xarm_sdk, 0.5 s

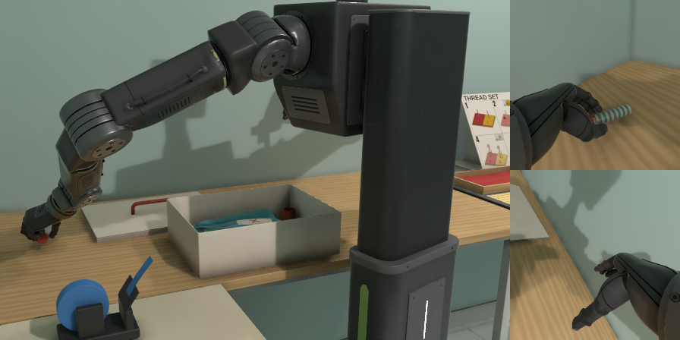R 490 -270 241, 0 0 -100, 99 17 0, 81, tips 12 -11 103, 17 85 105, 3 89 105, -11 91 102, -23 88 86. L 537 474 34, 47 -19 -86, -48 -88 -7, 20, tips 13 -22 104, 20 -54 105, 5 -54 105, -8 -35 50, -18 -34 45. Base. Camera -687 817 492, 76 -60 -25, -62 -79 0
right.set_servo_cartesian([490.1, -269.9, 241.3, 179.9, -0.1, 99.6])
right.set_gripper_position(850)
right.move_thumb(12.4, -10.7, 103.1)
right.move_index(17.4, 85.4, 105.4)
right.move_middle(2.9, 89.5, 105.5)
right.move_ring(-10.7, 90.5, 102.4)
right.move_little(-23.3, 88.0, 85.6)
left.set_servo_cartesian([536.9, 474.0, 34.1, -175.3, -30.2, -31.1])
left.set_gripper_position(206)
left.move_thumb(13.4, -21.8, 104.1)
left.move_index(20.3, -54.0, 105.3)
left.move_middle(5.2, -54.0, 105.1)
left.move_ring(-8.2, -35.1, 49.5)
left.move_little(-18.0, -34.1, 44.6)
base.move(0.0, 0.0, 0.0)

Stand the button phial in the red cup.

right.set_servo_cartesian([490.3, -270.0, 241.3, 179.9, -0.1, 99.6])
right.move_thumb(13.2, -10.4, 103.1)
right.move_index(17.6, 89.0, 103.7)
right.move_middle(3.0, 89.7, 105.4)
right.move_ring(-10.6, 90.5, 102.4)
right.move_little(-23.2, 88.2, 85.7)
left.set_servo_cartesian([541.6, 477.7, 43.5, -169.4, -21.5, -40.8])
left.set_gripper_position(51)
left.move_thumb(13.4, -28.8, 103.1)
left.move_index(19.3, -50.7, 104.8)
left.move_middle(5.1, -51.0, 104.1)
left.move_ring(-8.2, -35.3, 49.5)
left.move_little(-17.7, -34.1, 44.5)
